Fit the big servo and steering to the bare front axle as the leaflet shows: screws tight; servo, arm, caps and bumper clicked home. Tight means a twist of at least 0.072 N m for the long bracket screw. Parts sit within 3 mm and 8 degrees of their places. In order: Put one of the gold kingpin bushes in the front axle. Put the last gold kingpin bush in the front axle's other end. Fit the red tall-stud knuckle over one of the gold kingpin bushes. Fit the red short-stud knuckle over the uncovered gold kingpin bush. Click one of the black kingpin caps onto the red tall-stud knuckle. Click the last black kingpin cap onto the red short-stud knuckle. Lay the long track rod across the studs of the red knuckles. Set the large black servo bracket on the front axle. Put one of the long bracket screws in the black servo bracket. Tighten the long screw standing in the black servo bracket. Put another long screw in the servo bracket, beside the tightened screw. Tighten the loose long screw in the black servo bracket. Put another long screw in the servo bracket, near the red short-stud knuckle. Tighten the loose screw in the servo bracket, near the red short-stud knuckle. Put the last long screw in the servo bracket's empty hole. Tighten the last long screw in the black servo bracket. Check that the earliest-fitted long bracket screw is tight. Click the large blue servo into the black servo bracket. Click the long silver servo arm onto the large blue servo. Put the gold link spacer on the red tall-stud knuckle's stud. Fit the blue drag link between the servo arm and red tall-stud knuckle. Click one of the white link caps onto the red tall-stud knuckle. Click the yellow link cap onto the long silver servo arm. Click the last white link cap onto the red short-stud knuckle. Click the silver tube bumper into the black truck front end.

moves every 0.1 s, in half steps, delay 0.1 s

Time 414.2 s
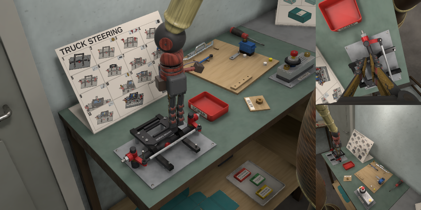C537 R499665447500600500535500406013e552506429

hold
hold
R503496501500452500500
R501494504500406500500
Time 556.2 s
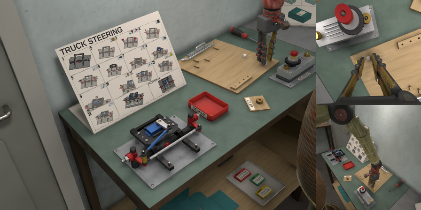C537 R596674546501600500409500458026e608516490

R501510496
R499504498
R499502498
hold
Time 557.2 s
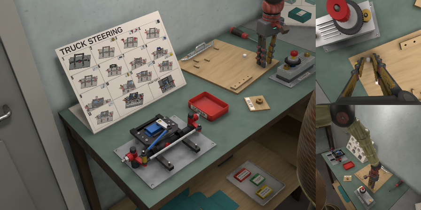C537 R596677546500600500409500458026e608518491

hold
R499496498
hold
hold
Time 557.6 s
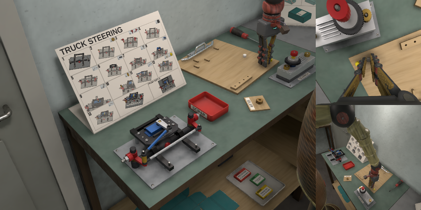C537 R596677546500600500409500458013e608518491

hold
hold
hold
R499484498
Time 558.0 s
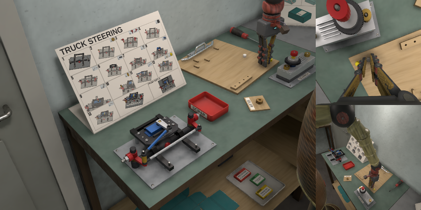C537 R596677546500600500409500458012e608518491

R499466498
R499436498
R499414496
R498396492
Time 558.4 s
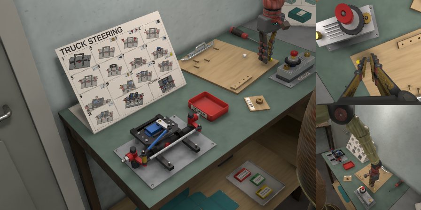C537 R596670546500600500409501458012e609514488

R492392488498496501500
R476404472498488501500
R460426452498480501500
R441454433499474498500
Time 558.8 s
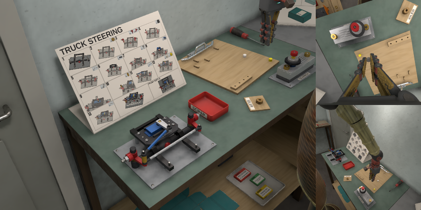C537 R594650543500600501411500455012e610499478

R429476420499468498500
R424490413498466501500
R426496412498464501500
R428498412499464503500
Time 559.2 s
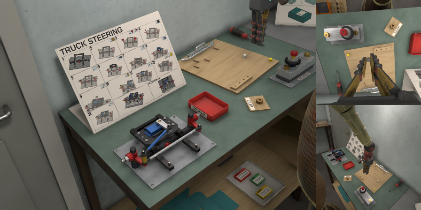C537 R580644528501600501423501437012e603491467

R428498412499464503500
R428496412498464501500
R428498412498464501500
R429498413499466503500
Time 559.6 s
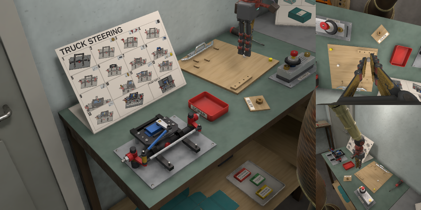C537 R564643510501600501442501419012e595488458

R429498413497466503500
R427496414499464503500
R429498413498464501500
R429498413498464501500
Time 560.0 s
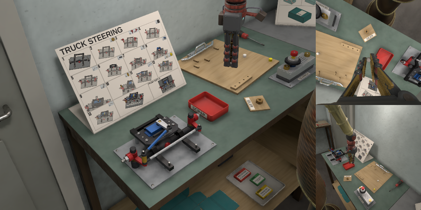C537 R548643492501600501464501407012e587487448

R429498413496466501500
R429498413497464503500
R429498413499464503500
R427498414499464503500
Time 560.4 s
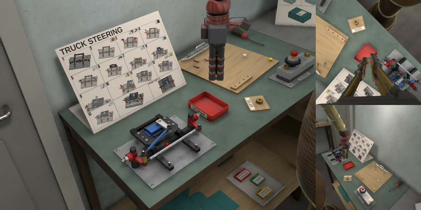C537 R533644473501600501489501401012e579487439

R427498414498466501500
R427498414498466501500
R427496414497464503500
R429498413497464503500
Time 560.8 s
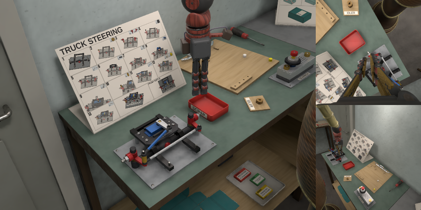C537 R517644455501600501515501401012e571488430

R429498413498464501500
R429498413498464501500
R427496414498464501500
R427496414499466503500
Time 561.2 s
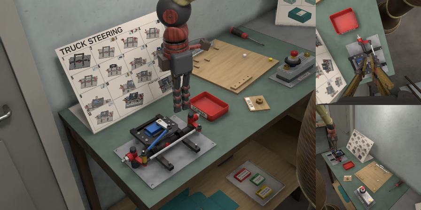C537 R501644437501600501540500408012e563491421

R427498414499466503500
R430498417499466503500
R436500424498468501500
R449512438498474501500
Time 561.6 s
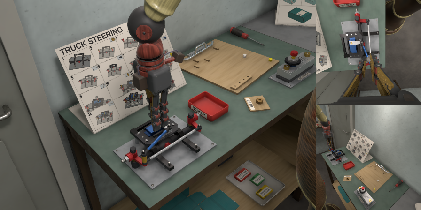C537 R485644419501600501562500421012e554496412

R463522455497480503500
R482526476
R496522493
R504514499500500500500
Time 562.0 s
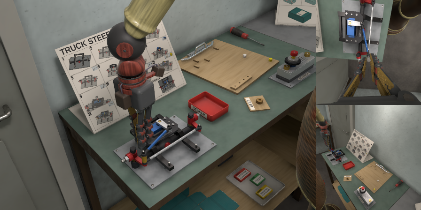C537 R476648409501600500573500431012e548501407

R504508501
hold
R502502499
R502498499
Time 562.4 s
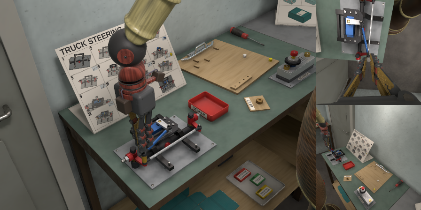C537 R476651409501600500573500431012e547503407

hold
hold
hold
hold
R507496502
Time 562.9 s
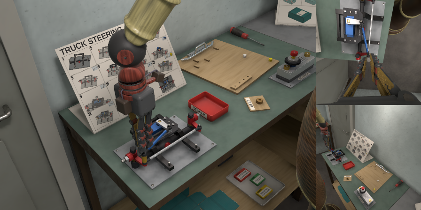C537 R476651409501600500573500431012e546504407

hold
hold
hold
hold
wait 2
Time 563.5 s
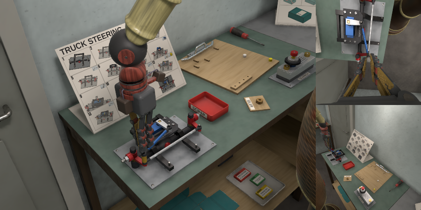C537 R477651410501600500573500431012e547503407

R502498499
R502502499
R502504499
R502506499
R502506499
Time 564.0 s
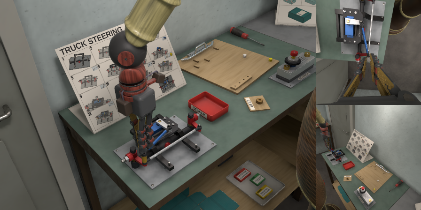C537 R476653410501600500573499431012e546504407

R502508499
R502508499
R502508499
R502506499
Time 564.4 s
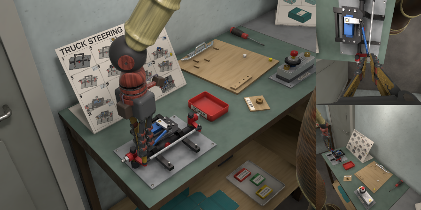C537 R476655410501600500573499431012e545506407

R504506501
R504504501
R504496499
hold
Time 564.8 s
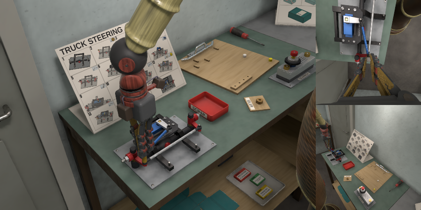C537 R476656410500600500573500431012e544507407

hold
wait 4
R503502501
R501506502
R499510504
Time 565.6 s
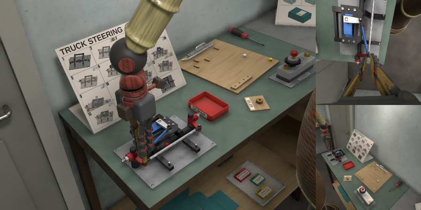C537 R476656410501600500573500431012e544507407

R499516504
R498520507501500502500
R496524508
hold
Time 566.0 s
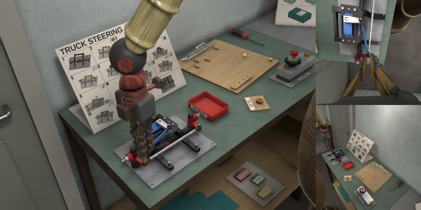C537 R476657410501600500573499431012e543508408

hold
R499512504
R501502504
R503494501
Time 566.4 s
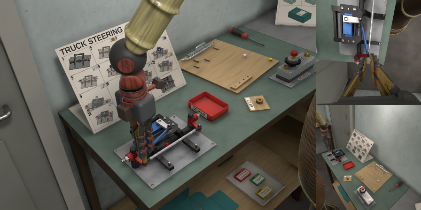C537 R476657410501600500573499431012e543508408

R504488501
R506488500
hold
hold
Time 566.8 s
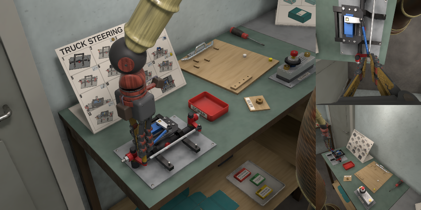C537 R476656410500600500573500431012e545506407

R506492498500500500510
R506494498500500500508
hold
hold
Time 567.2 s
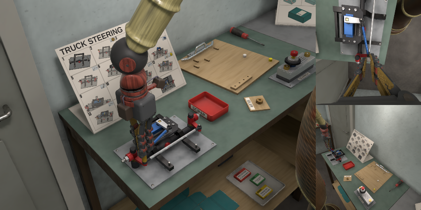C537 R476656410500600500573500431014e545506407

hold
R502498499
hold
hold
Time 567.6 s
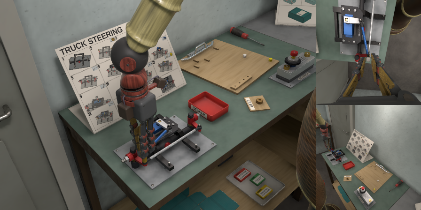C537 R476656410500600500573500431020e545506407

hold
hold
R504484501
R511470507500500500506
R527458527
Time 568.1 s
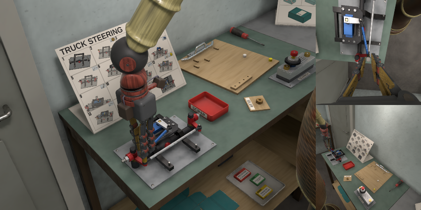C537 R476655410500600500573500431020e545506407

R547458548
R563468568
R573480580
R577490585
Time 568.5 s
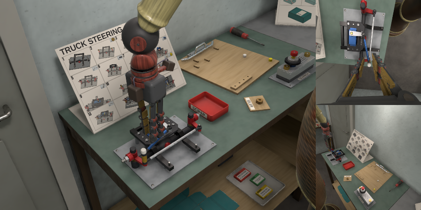C537 R485648419500600500573500431026e553498412

R575494583500502500500
R576498583
R576498583
R577496585
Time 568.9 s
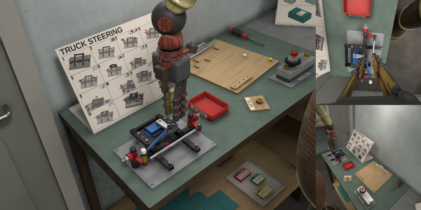C537 R502647439499600499572500431026e563492424

R577496585
R577498585
R577498585
R577498585
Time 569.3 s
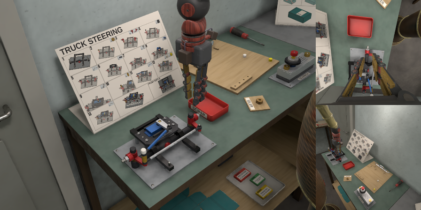C537 R516647455499600499572500431026e570490431

R577496585501502497500
R577498585
R575498585
R577498585
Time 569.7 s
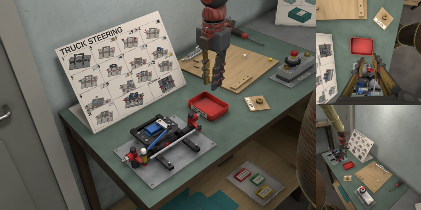C537 R532647473500600499572499430026e578489441

R577496585
R577496585
R576496587
R576498587502502499500
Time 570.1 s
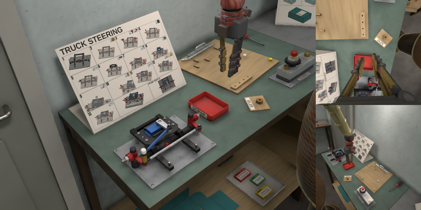C537 R548647490500600499572499430026e586489450

R576498587
R577498585
R577498585
R576498587
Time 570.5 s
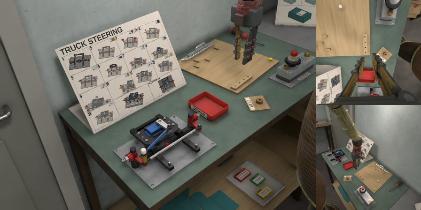C537 R564647509499600499571500430026e595490460

R576496587
R576496587
R576498587
R576502587
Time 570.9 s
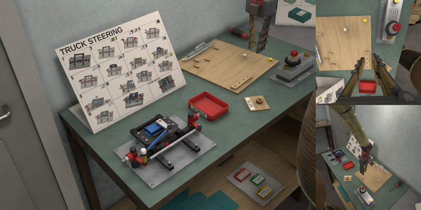C537 R580647527499600499571500430026e603493469

R575504585502502499500
R571512580
R565520574
R549532556
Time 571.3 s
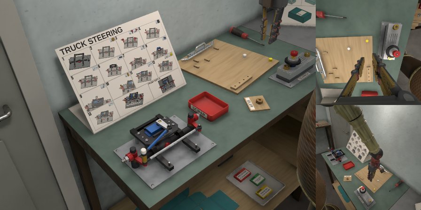C537 R596648544499600499570500429026e611499479

R532540536
R516536516
R505526503
R499514498
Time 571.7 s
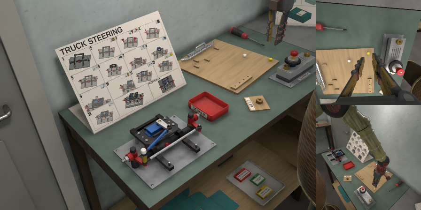C537 R604656553499600499570499429026e615507487

R499508496
R499504498
hold
hold
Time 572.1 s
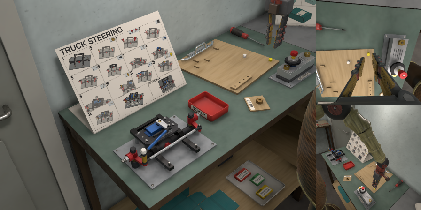C537 R604659553500600499570500429026e615509488

hold
hold
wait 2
R496498495
R496498493
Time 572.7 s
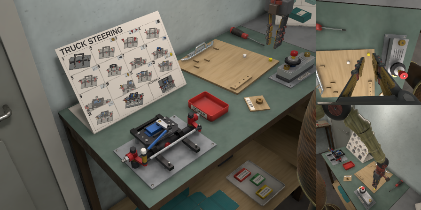C537 R604659554500600500570500429026e615509488

hold
hold
hold
R499506498
R499520498
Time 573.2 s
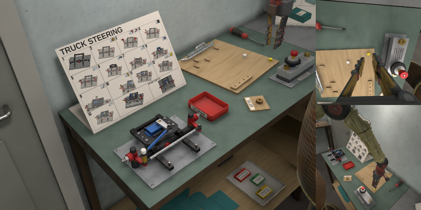C537 R604660553500600500570500429026e614509488

R499538496
R499550496
R501550497
R501544497502500499500
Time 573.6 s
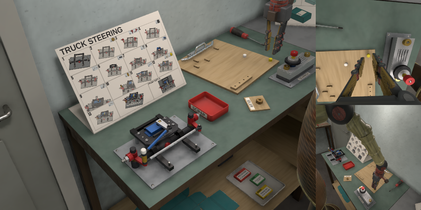C537 R603667553500600499570499429026e614514491

R501530496
R499518496
R499508498
R499506496
